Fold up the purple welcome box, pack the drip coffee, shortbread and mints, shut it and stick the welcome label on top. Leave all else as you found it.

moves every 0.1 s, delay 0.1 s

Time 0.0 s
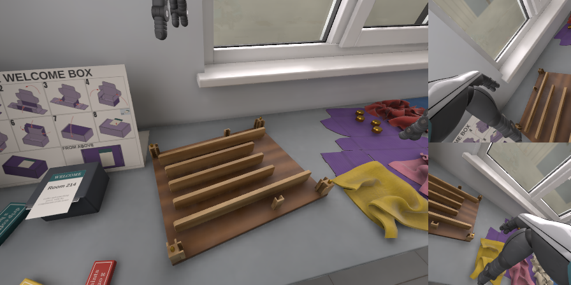C542 R583546291500600500509500600096t515488623i521606624m504606625e633535231 L484510330500600500491500400096t515512623i521394624m504394625e419494283 E505542

hold
E491499
E468497
E436493
E404490
E379487
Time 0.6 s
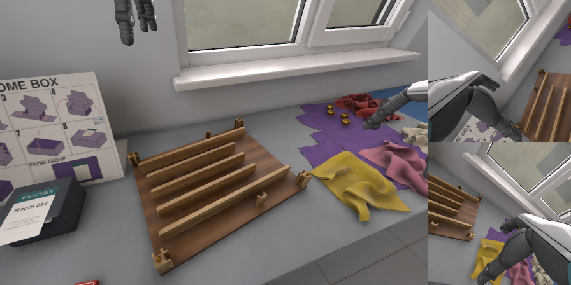C541 R566547308500600500486500599096t515488623i521606624m504606625e629535261 L460511323500600500514500401096t515512623i521394624m504394625e409494262 E492540

E365486
E364486
E377488
E403490
E438494
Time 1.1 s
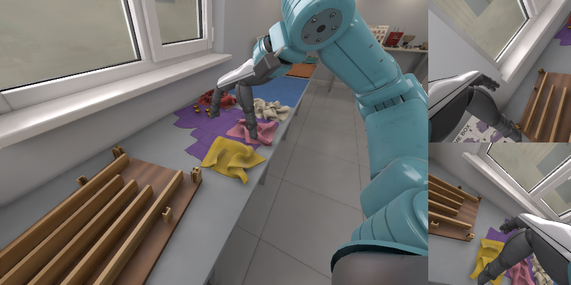C537 R499549331500600500426500567096t515488623i521606624m504606625e577537335 L408512275500600500574500433096t515512623i521394624m504394625e407496195 E452536

hold
hold
hold
hold
hold
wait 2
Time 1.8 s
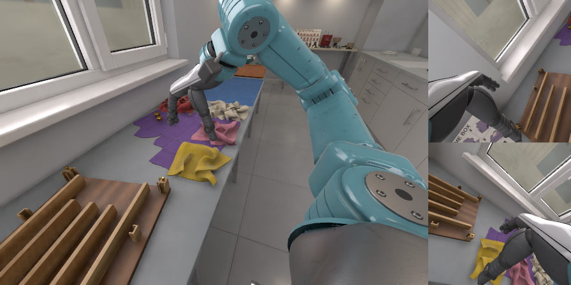C536 R487549330500600500419500559096t515488623i521606624m504606625e565537343 L403513265500600500581500442096t515512623i521394624m504394625e411496185 E446536

E507500
E524500
E549500
E576500
E602500
E625500
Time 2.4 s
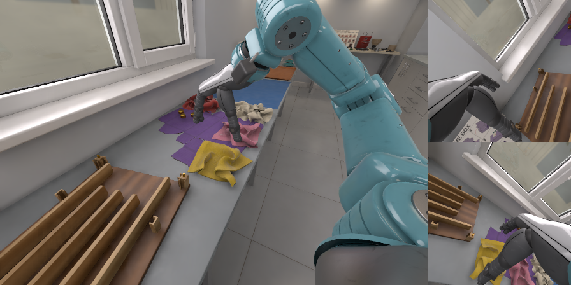C536 R506549331500600500431500572096t515488623i521606624m504606625e584537329 L411513281500600500569500428096t515512623i521394624m504394625e405496202 E456536

E644500
E658500
E666500
E669500
E666500
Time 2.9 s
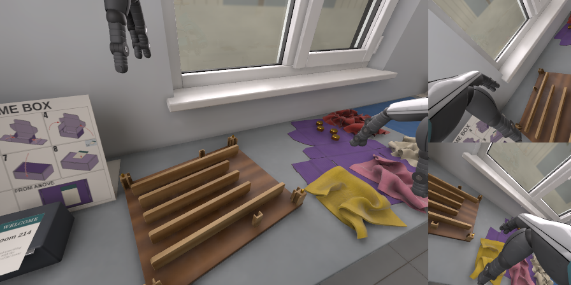C536 R585549287500600500512500599096t515488623i521606624m504606625e633537226 L487513330500600500488500401096t515512623i521394624m504394625e421496284 E507536

E657500
E643500
E625500
E602500
E575500
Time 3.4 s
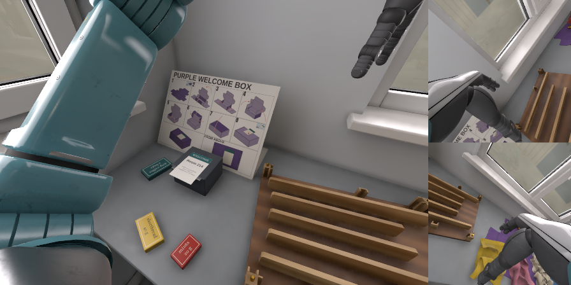C536 R604549212500600500577500564096t515488623i521606624m504606625e597537134 L562513310500600500423500436096t515512623i521394624m504394625e482496322 E550536

E546500
hold
hold
hold
hold
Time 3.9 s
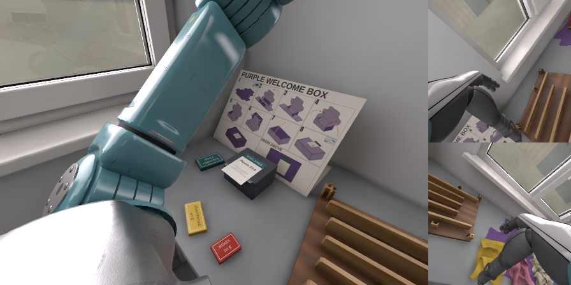C536 R596549185500600500591500541096t515488623i521606624m504606625e568537112 L582513291500600500409500459096t515512623i521394624m504394625e509496324 E566536

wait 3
E490503
E467510
E435520
E404530
E378538
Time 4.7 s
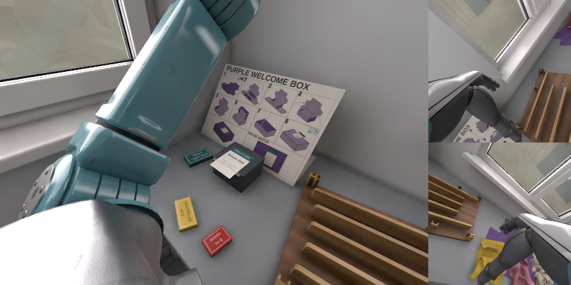C538 R600548197500600500586500552096t515488623i521606624m504606625e582536121 L573512300500600500414500448096t515512623i521394624m504394625e497495324 E559538

E362543
E358544
E366542
E386536
E415527
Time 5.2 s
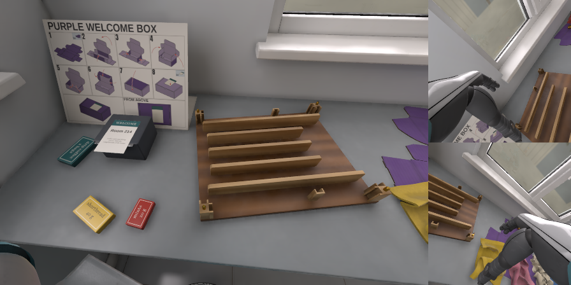C552 R591542280500600500523500597096t515488623i521606624m504606625e632531213 L499506333500600500477500403096t515512623i521394624m504394625e428490296 E513552

E450516
hold
hold
hold
hold
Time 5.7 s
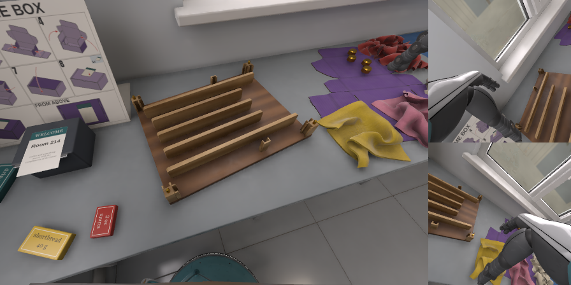C557 R577541301500600500500500600096t515488623i521606624m504606625e633529245 L475505332500600500500500400096t515512623i521394624m504394625e415488279 E500556

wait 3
Lt500503499i500496498m500498499
Lt500511495i500488494m500492496
Lt500518490i500479487m500487492
Lt504521485i500479485m500481486
Lt500514488m500486489
Lt501508492i500492491m500490492
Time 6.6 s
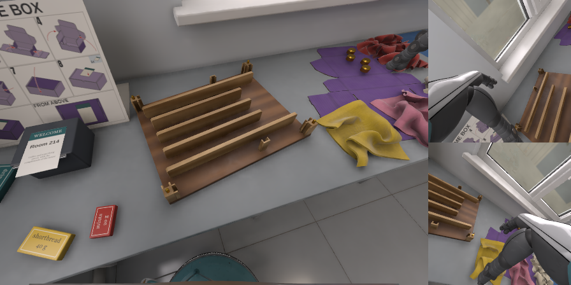C557 R577541301500600500500500600096t515488623i521606624m504606625e632529246 L475505331500600500500500400096t516529614i521377616m504381617e415488279 E500556

Lt496503496i500496495m500494495
Lt499501498
hold
Rt500497499i500504498m500502499
Rt500489495i500513494m500508496
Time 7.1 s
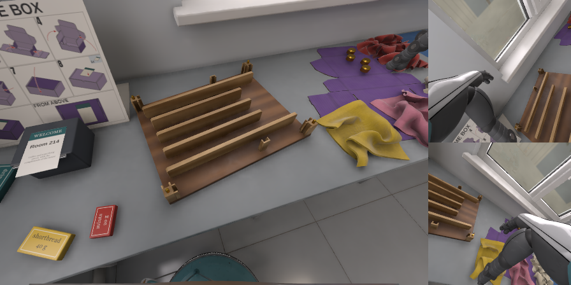C557 R577541301500600500500500600096t515488623i521606624m504606625e632529246 L475505331500600500500500400096t515536606i521370607m504369608e415488279 E500556

Rt500482489i500519488m500515490
Rt500481487i500520486m500516489
Rt503485488i500514488m500516488
Rt503492492i500508492m500511491
Rt500496496
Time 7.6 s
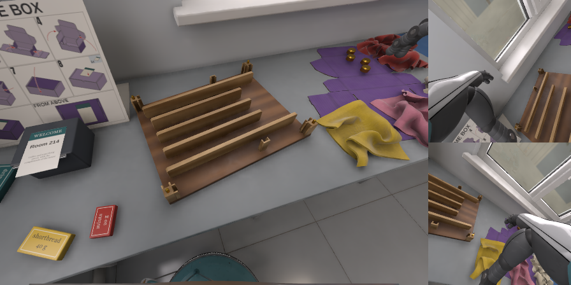C557 R577541301500600500500500600096t517465608i521629609m504628610e632529246 L475505331500600500500500400096t516536606i521370607m504369608e415488279 E500556

Rt498499498
hold
R500497500 L500497499
R500492499e499496501 L500492499e502500504
R500487499e499491500 L500486498e503497505
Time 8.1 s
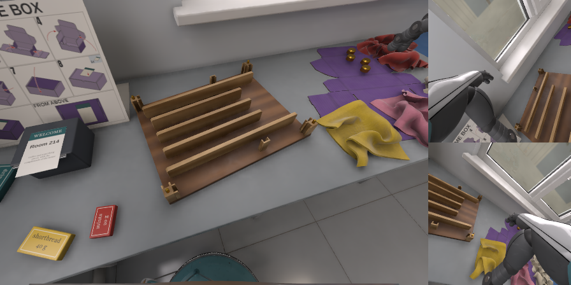C557 R577540301500600500500500600096t515464606i521630607m504630608e632529246 L475504331500600500500500400096t516536606i521370607m504369608e415488278 E500556

R500482499501500500500e498486499 L500482498501500500500e504492502
R500479498e497485501 L500479498e506489501
R500475499e496483503 L500475500e508486500
R500476500e496481502 L500475500e507484498
R500479500e497481499 L500479499e505484498
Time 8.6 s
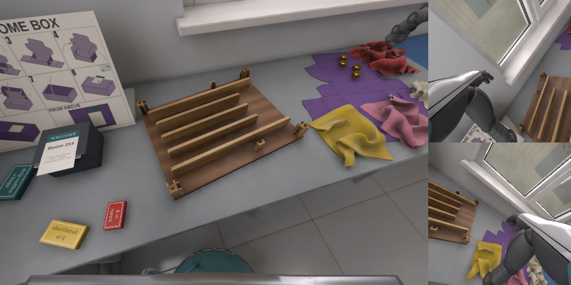C557 R577539306500600501500499600096t515464606i521630607m504630608e631532252 L475502336500600501500501400096t516536606i521370607m504369608e418494285 E500556

R500479500e498481498 L500480500e505484497
R500479500e498482499 L500480500e505484497
R500481500e498483499 L500481500e504485497
R500482500e498483498 L500482500e504485497
R500482500e498484498 L501482500e504485497
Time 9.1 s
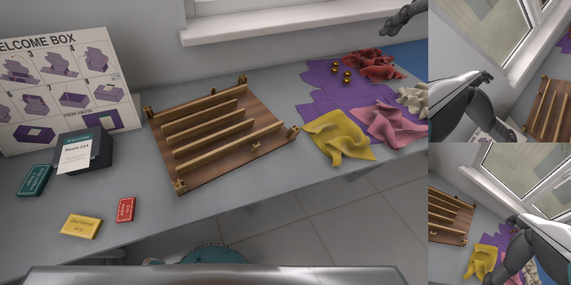C557 R577539311500600501500499600096t515464606i521630607m504630608e630532257 L475502341500600501500501400096t516536606i521370607m504369608e421495289 E500556

R500482500e498483498 L500482500e504484497
R500482500e498483498 L500481500e504484497
R500481500e498482498 L500482500e504484497
R500481500e498482498 L500481501e504484497
R499480500e497482499 L500480500e505483497
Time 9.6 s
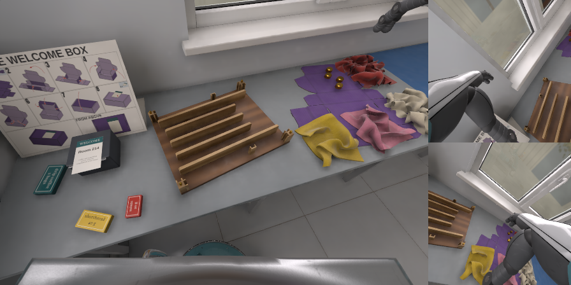C557 R577539315500600501500499600096t515464606i521630607m504630608e629535261 L475503346500600501500501400096t516536606i521370607m504369608e423498291 E500556

R499480500e497482499 L500480500e504483497
R500478501e497480499 L500479501e505482497
R501478501e498480498 L500479501e505482497
R500480500e498481499 L500480500e505482497
R500482500e498484499 L500482500e504484498
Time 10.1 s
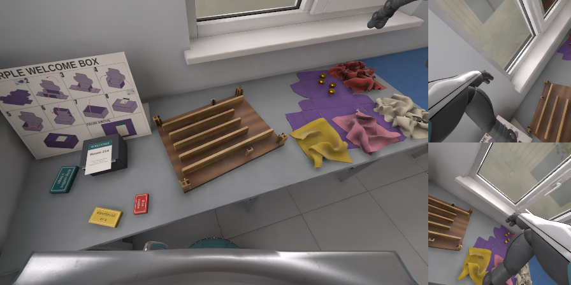C557 R577540320500600501500499600096t515464606i521630607m504630608e627536265 L475503350500600501500501400096t516536606i521370607m504369608e425500294 E500556

R500482501e498483499 L500482501e505484498
R500482501e498483499 L500482501500500500500e505485498
R500483500e497484500 L500483501e505486499
R500482500e497484500 L500482501e505485499
R500482501e497483500 L500482501e505485499
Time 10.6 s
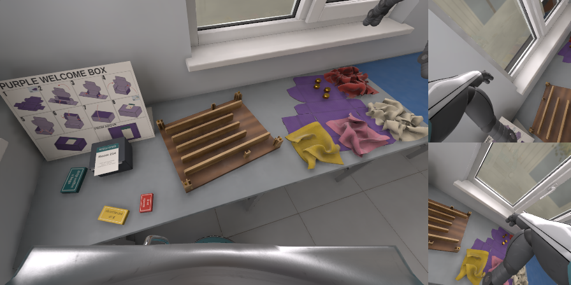C557 R577540324500600501500499600096t515464606i521630607m504630608e626537268 L475504354500600501500501400096t516536606i521370607m504369608e428502297 E500556

R500484501e498484499 L500484501e504487500
R500488500499500500500e499487498 L500489501e503490501
R500494500e499493499 L500494501e503496502
Re499499501 L500499501499500500500e503501502
R500500501 Le502502501
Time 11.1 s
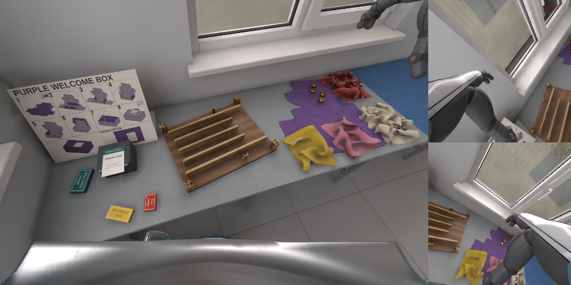C557 R577543326500600500500500600096t515464606i521630607m504630608e625539270 L475507357500600500500500400096t516536606i521370607m504369608e430505300 E500556

hold
hold
R496508495501496501500t500501502i500498502m500498502 L498512492501504500500t500498502i500502502m500502502e482508500
R492518492502491501500t500507507i500492507m500493507 L495526485502509499500t500493507i500507506m500507506e461516498
R489525490503488502500t500512510i500487510m500488510 L492537479503512498500t500488510i500512510m500512510e452526497
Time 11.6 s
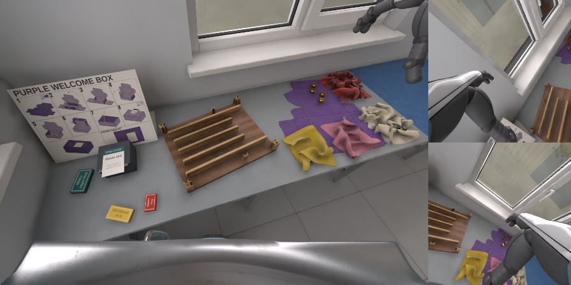C557 R575547325499600501494499600096t515465608i521628609m504628610e626541266 L474512354500600502494502400096t516534608i521372609m504372610e422509299 E500556

R487527488503487502500t500512509i500487510m500487510 L491542476502513497500i500513509m500512509e453533495
R487530487503485503500t500509506i500487509m500487509 L492546475502515497500t500492506i500513509m500512509e456537493
R487531487503484503500t500505503i500488508m500487508 L492547475502516497500t500495504i500512508m500512508
R487531487503485503500t500504501i500487506m500487505 L492547474502516497500t500496502i500511506m500512506
R487531487503485503500t500504502i500486504m500487503 L491547474502516497500t500496502i500513505m500513504
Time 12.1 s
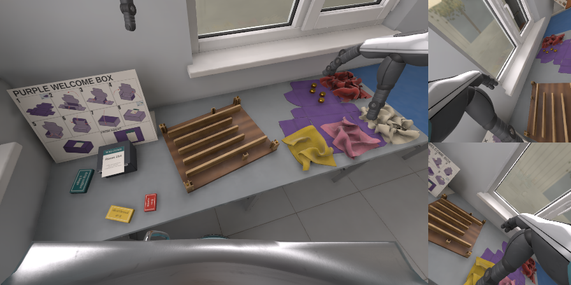C557 R569561319495600506470493595096t515479618i521610622m504610624e632543254 L470533343506600506470508405096t515522618i521389622m504389623e404524296 E500556

R487531487503484503500t500505503i500489502m500488501 L491547474503516498500t500495502i500515502m500512501e467541478
R487531487503484503500t500508504i500491500m500488500 L491547474503516498500t500493504i500511500m500511500
R487532487503484503500t500508504i500490500m500488500 L491547474502516497500t500492504m500512500
R487531487503484503500t500511503i500487500m500488500 L491546475502517497500t500490504i500508499m500512500
R487531488504484503500t500510502i500486500m500488500 L492546475503517497500t500488502i500511500m500512500
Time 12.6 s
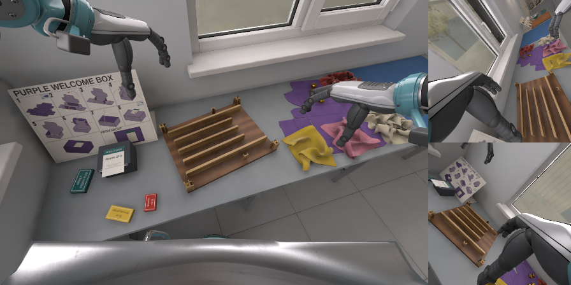C557 R562578312488599509444486582088t515488623i521591625m504591625e635539241 L466559329512599509444515418090t515513623i521408625m504407625e386545283 E500556

R488531488504484503500t500510501i500487500m500488500 L492547475503516497500t500490501i500513500m500512500
R487532487503484503500t500511500i500494500m500489500 L491547475502516498500t500490500i500512500m500512500
R487532488503484502500t500512500i500495500m500495500 L491546475502516498500t500489500i500505500m500505500
R487531488503484502500t500511500i500496500m500497500 L492546475503516497500t500488500i500504500m500505500
R487531488503484503500t500512500i500497500 L491547475503516497500t500488500
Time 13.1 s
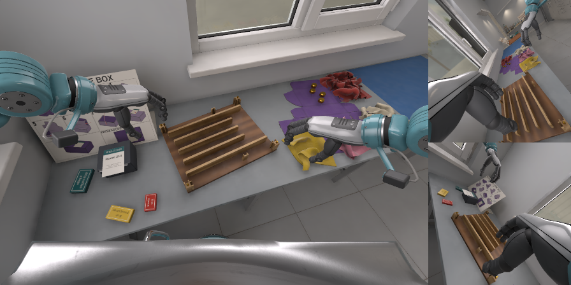C557 R554595306480597510423478561056t515506624i521577625m504576625e635541239 L461584316520598510423522440058t515496624i521424625m504423625e373553262 E500556

R487532487503484503500t500511500 L491547475503516498500t500488500
R487532487503484502500t500503500i500497500m500498500 L491547476503515498500t500498500i500502500
R487531488503485502500t501512498i500490498m500494498 L492546477503515498500t500488499i500509499m500505499
R488529489503486502500t500503500i500501500m500499500 L492544477503514498500t500497500i501500500m500501500
R489526490503487502500t500510499i500497500m500498500 L493539479503513498500t500491499i500504499m500502499
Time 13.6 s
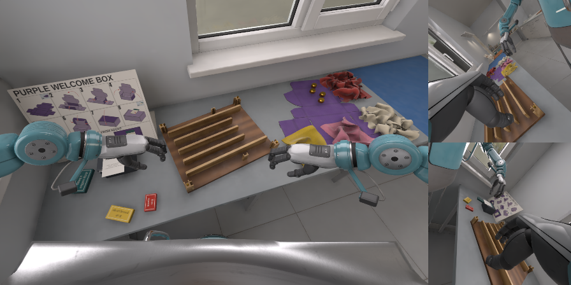C557 R546614298472596509410471533034t516521624i521569624m504571624e633554243 L457611301528596509410529467036t515480624i521431625m504428625e368554247 E500556

R491522492502489501500t499498501i500506501m500503501 L494532483502511499500t500501500i500495500m500497500
R495513495501494501500 L496519491501507499500t500501500
Li500496501m500498501
Ri500501500 L500500500
hold
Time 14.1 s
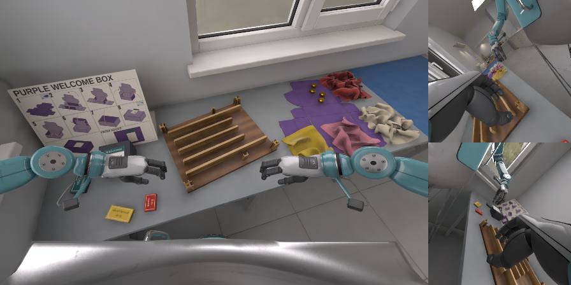C557 R544620296470595508408469523040t515519625i521574625m504574625e631559244 L455620297530595508408531478040t515481624i521425625m504425625e368557246 E500556

R500500500
B501497500
B502491501
B504485502
B506478503
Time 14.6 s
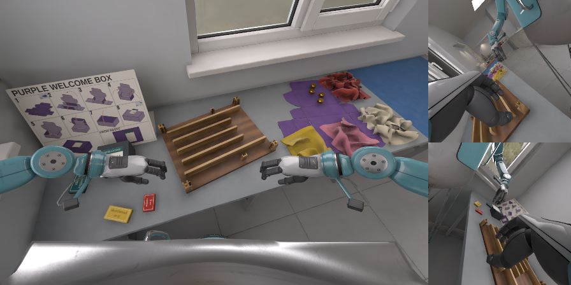C557 R544620296470595508408469523040t515519625i521574625m504574625e631559243 L455620297530595508408531478040t515481624i521425626m504426625e368557246 E500556

B508472503
B509467504
B511462505
B512457505
B513452506
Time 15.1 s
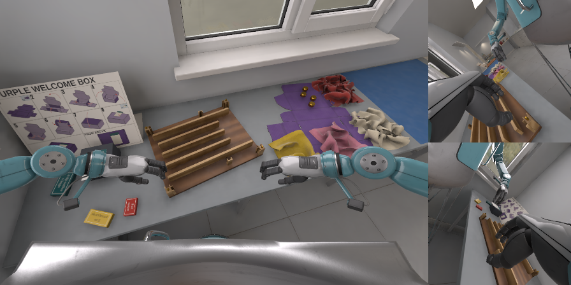C557 R544620296470595508408469523040t515519625i521574625m504574625e629559243 L455620297530595508408531478040t515481624i521425626m504426625e366557245 E500556

B514448506
B516444507
B517441507
B517438507
B518436508
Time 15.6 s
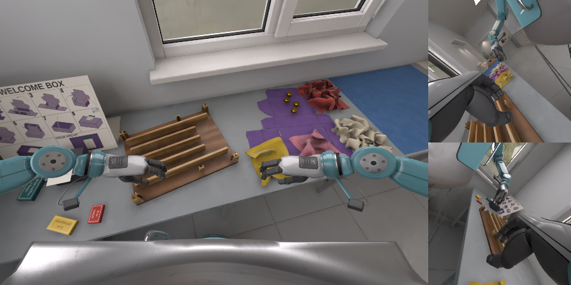C557 R544620296470595508408469523040t515519625i521574625m504574625e631559244 L455620297530595508408531478040t515481624i521425626m504426625e368557245 E500556

B519434508
B519433508
B519433508
B519433508
B519433508
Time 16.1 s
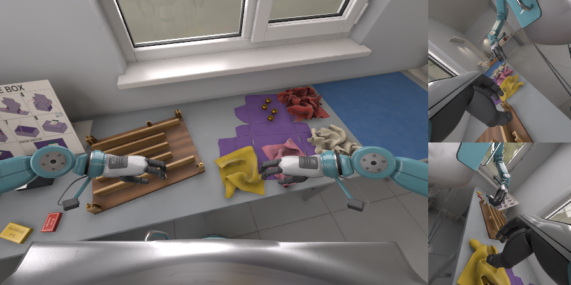C557 R544620296470595508408469523040t515519625i521574625m504574625e631559244 L455620297530595508408531478040t515481624i521425626m504426625e368557246 E500556

B518434508
B518436508
B517438508
B516441507
B516444507
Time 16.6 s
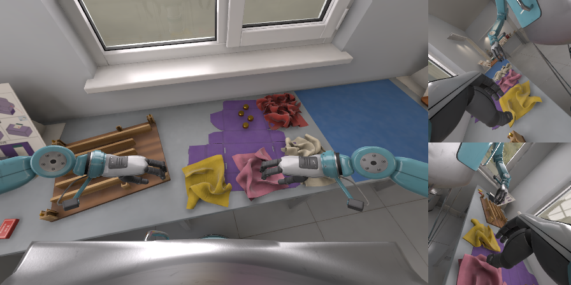C557 R544620296470595508408469523040t515519625i521574625m504574625e631559244 L455620297530595508408531478040t515481624i521425626m504426625e368557245 E500556

B515448506
B513453506
B512457505
L499500499 B511462505
B509467504
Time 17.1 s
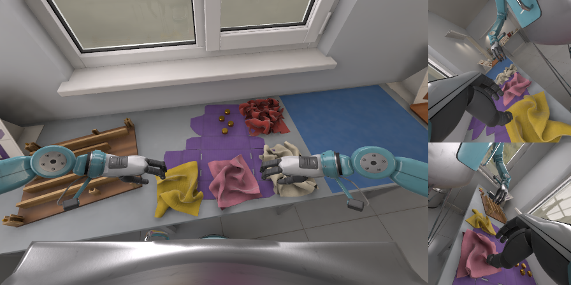C557 R544620296470595508408469523040t515519625i521574625m504574625e631559244 L455620297530595508408531478040t515481624i521425626m504426625e368557246 E500556

B507473503
B506479502
B504485502
B502491501
hold
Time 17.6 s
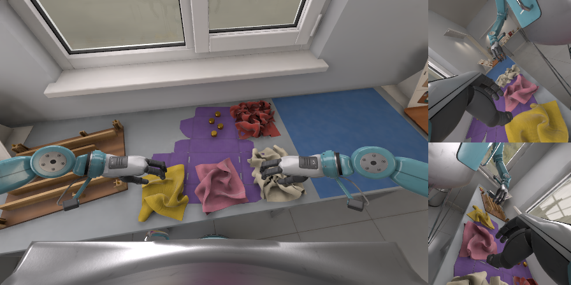C557 R544620296470595508408469523040t515519625i521574625m504574625e631559243 L455620296530595508408531478040t515481624i521425626m504426625e368557245 E500556

hold
hold
hold
hold
L500505500498492502500t500503500i500497500m500497500
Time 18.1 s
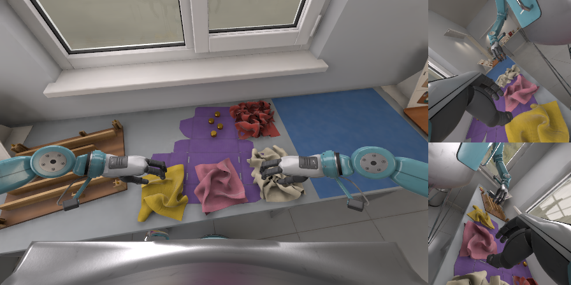C557 R544620296470595508408469523040t515519625i521574625m504574625e631559244 L455620297530595508408531478040t515481624i521425626m504426625e368557245 E500556

L499509501496484504500t500509500i500491500m500491500
L500510501496481505500t500511500i500490500m500490500
L501509500496481505500t500508500
L501511500496480505500e504517491
L500514502496476506500e508528487
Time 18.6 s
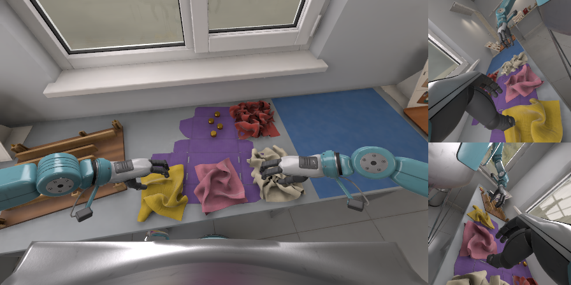C557 R544620296470595508408469523040t515519625i521574625m504574625e631559244 L455625297519598508418521447061t515491624i521415626m504415625e369560243 E500556

L500518503495472507500m500499500
L500521504495470507500
L499526504495471507500
L499533502496477506500
L500538501497483505500
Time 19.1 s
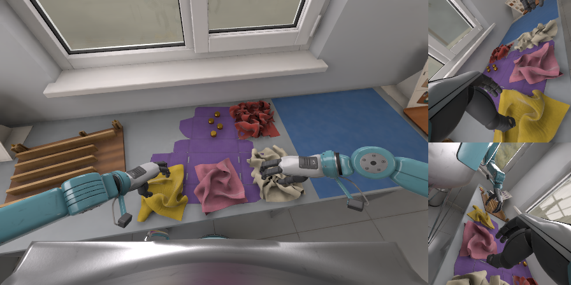C557 R544620296470595508408469523040t515519625i521574625m504574625e631559244 L454636298506600505449507415062t515492624i521415626m504415625e376576238 E500556

L500536500
L500531500
L500529500500500501500
L500525500
L500514500
